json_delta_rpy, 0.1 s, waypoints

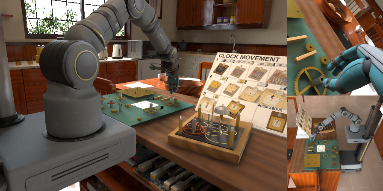R 631 164 81, 4 2 -100, 95 30 4, 15, tips 13 25 105, 20 53 105, 5 53 105. Base. Camera -147 -468 323, 66 71 -26, 74 -68 1

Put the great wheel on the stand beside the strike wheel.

{"arm": {"position": {"x": 0.3, "y": -0.9, "z": -18.6}, "grip": 0.27, "thumb": {"thumb_x": 0.0, "thumb_y": -3.0, "thumb_z": 0.0}, "index": {"index_x": 0.0, "index_y": 3.0, "index_z": 0.0}, "middle": {"middle_x": 0.0, "middle_y": 4.0, "middle_z": 0.0}}, "base": {"forward": 0.1, "left": -0.4, "turn_left": 0.0}}
